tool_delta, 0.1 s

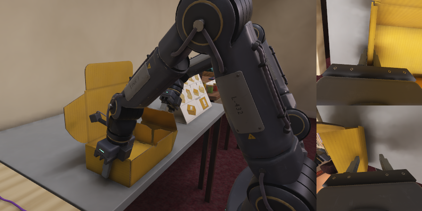R 36 312 851, -29 82 -50, 42 58 70, 60. L -129 375 567, -26 95 15, 51 0 86, 13. Base. Camera 396, 1 28 96, 100 -5 0

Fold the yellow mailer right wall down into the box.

R500500502501500500501 L498500508501501500500 B500500500
